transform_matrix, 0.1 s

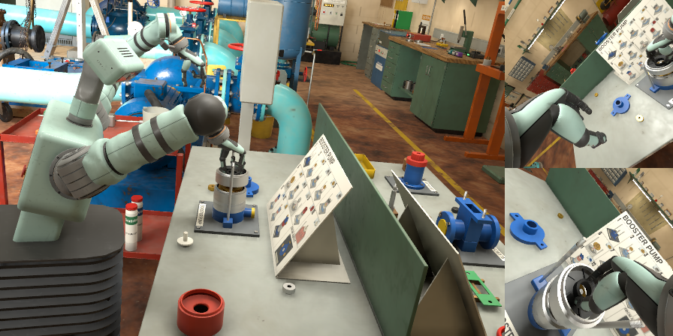R 525 -16 158, 0 0 -100, 100 0 0, 17, tips 12 20 104, 12 62 105, 6 38 53. L 449 272 356, 0 0 -100, -98 18 0, 25, tips 13 -13 105, 13 -65 106, 5 -36 63. Base. Camera 150 -1307 690, 30 89 -36, 95 -28 10
right matrix: 0.003 1.000 -0.003 0.525 1.000 -0.003 0.003 -0.016 0.003 -0.003 -1.000 0.158; gripper: 0.017; thumb: 0.012 0.020 0.104; index: 0.012 0.062 0.105; middle: 0.006 0.038 0.053
left matrix: -0.176 -0.984 0.000 0.449 -0.984 0.176 -0.002 0.272 0.002 0.000 -1.000 0.356; gripper: 0.025; thumb: 0.013 -0.013 0.105; index: 0.013 -0.065 0.106; middle: 0.005 -0.036 0.063
base: 0.000 0.000 0.000

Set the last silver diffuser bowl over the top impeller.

right matrix: 0.003 1.000 -0.002 0.524 1.000 -0.003 0.008 -0.016 0.008 -0.002 -1.000 0.159; gripper: 0.001; thumb: 0.014 0.044 0.097; index: 0.015 0.038 0.098
left matrix: -0.176 -0.984 0.000 0.449 -0.984 0.176 -0.001 0.272 0.001 0.000 -1.000 0.356; thumb: 0.013 -0.014 0.105; middle: 0.005 -0.036 0.062
